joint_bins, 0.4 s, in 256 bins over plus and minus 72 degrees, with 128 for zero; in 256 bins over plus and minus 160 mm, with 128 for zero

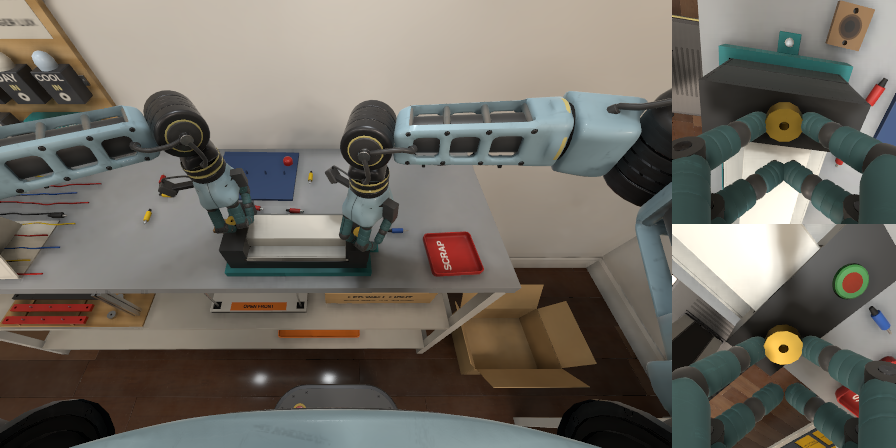R joints 98 25 -103 104 -83 85 -60, 406 -60 913, -7 -8 -99, 73 -68 0, 20, tips 18 -18 131, 19 18 130, -19 8 128, -19 -8 128. L joints 96 55 -102 111 -86 77 63, 449 190 913, 1 -10 -99, 99 14 0, 19, tips 19 18 130, 19 -18 131, -19 -6 126, -19 6 126. Torso joints 671. Base. Head 0 55. Camera 126 1 1360, 57 0 -82, 0 -100 0

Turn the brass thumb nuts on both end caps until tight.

129 129 127 128 133 119 215 11 129 123 130 128 135 131 128 135 131 128 121 131 130 126 126 126 133 135 38 9 127 128 129 128 128 129 128 126 131 128 130 131 128 128 128 128 128 128
